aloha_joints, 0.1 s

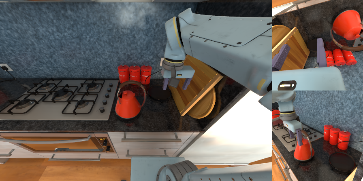R joints -12 -13 0 103 -35 110 -23, 323 61 1253, 0 0 -100, 0 100 0, 72. Torso joints 490. Camera 25 185 1487, 76 0 -65, 0 -100 0
[-0.217, -0.227, 0.008, 1.795, -0.616, 1.915, -0.393, 1.00, 0.490]

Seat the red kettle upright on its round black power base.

[-0.217, -0.227, 0.008, 1.795, -0.616, 1.915, -0.393, 1.00, 0.490]
